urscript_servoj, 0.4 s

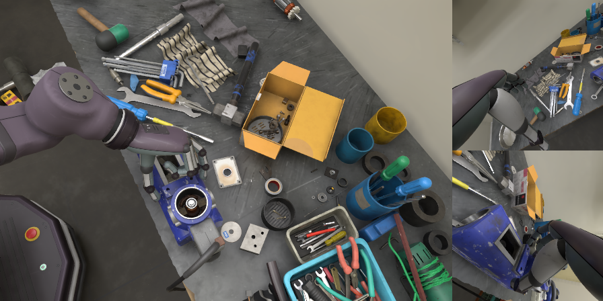R joints -38 33 -24 103 -74 46 57, 676 -197 104, -2 -57 -82, 100 -3 0, 53, tips 15 -6 140, 15 89 141, 7 35 80, -9 32 70, -22 32 63. L joints -21 11 6 81 -36 63 29, 611 175 333, 0 0 -100, -100 0 0, 114, tips 15 24 137, 21 -109 141, 4 -109 140, -13 -110 136, -28 -111 118. Torso joints 278. Camera 622 -392 690, 26 33 -91, 87 -49 7
servoj([-0.6605, 0.5684, -0.4224, 1.8025, -1.2919, 0.8070, 0.9957]) # right
rq_move(137) # right
set_thumb([0.015, -0.006, 0.140]) # right
set_index([0.015, 0.089, 0.141]) # right
set_middle([0.007, 0.035, 0.080]) # right
set_ring([-0.009, 0.032, 0.070]) # right
set_little([-0.022, 0.032, 0.063]) # right
servoj([-0.3580, 0.1945, 0.1040, 1.4206, -0.6316, 1.1048, 0.5045]) # left
rq_move(0) # left
set_thumb([0.015, 0.024, 0.137]) # left
set_index([0.021, -0.109, 0.141]) # left
set_middle([0.004, -0.109, 0.140]) # left
set_ring([-0.013, -0.110, 0.136]) # left
set_little([-0.028, -0.111, 0.118]) # left
set_torso([0.278])

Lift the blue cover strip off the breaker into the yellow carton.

rq_move(201) # right
set_thumb([0.015, 0.007, 0.140]) # right
set_index([0.015, 0.077, 0.141]) # right
set_little([-0.021, 0.032, 0.062]) # right
